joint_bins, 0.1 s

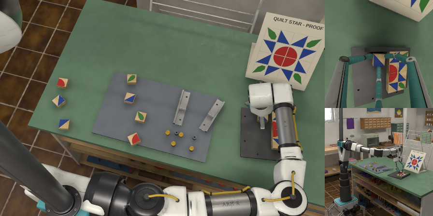R joints 75 76 -76 88 -112 77 -56, 558 -546 37, 21 -26 -94, -36 -92 17, 41, tips 0 -27 199, 23 13 200, -24 14 199. Torso joints 326. Base. Camera -72 -283 1333, 39 10 -91, 25 -97 0

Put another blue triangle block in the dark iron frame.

127 130 128 127 129 121 116 46 128 132 127 123 125 127 134 125 127 128 128 128 128
